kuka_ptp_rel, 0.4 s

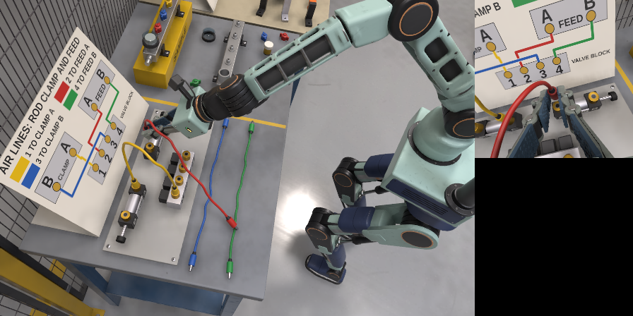R joints -21 44 26 83 105 -27 74, 670 418 137, 67 25 -70, 35 -94 0, 15. Torso joints 330. Camera 276 804 936, 19 -47 -86, -85 -52 10

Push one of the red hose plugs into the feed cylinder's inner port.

PTP_REL {A1 -0.05, A2 0.10, A3 -0.07, A4 0.01, A5 -0.20, A6 0.06, A7 0.22}
GRIP(6.8)
